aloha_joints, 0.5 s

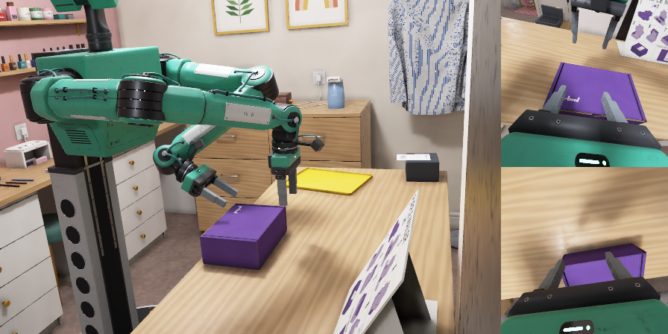R joints 92 13 -106 76 96 -75 55, 653 -17 144, 0 0 -100, 12 -99 0, 80. L joints 86 -2 -122 117 27 -108 135, 477 -39 128, 86 10 -50, 12 -99 -1, 70. Torso joints 678. Base. Camera 1161 -1123 586, -47 84 -28, 88 46 -8
[1.497, -0.031, -2.138, 2.047, 0.473, -1.878, 2.359, 0.64, 1.602, 0.230, -1.858, 1.330, 1.669, -1.308, 0.964, 0.73, 0.678, 0.000, 0.000, 0.000]

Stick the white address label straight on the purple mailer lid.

[1.660, 0.165, -2.276, 2.143, 0.443, -1.728, 2.199, 0.49, 1.624, 0.301, -1.859, 1.428, 1.663, -1.308, 0.989, 0.82, 0.677, 0.000, 0.000, 0.000]
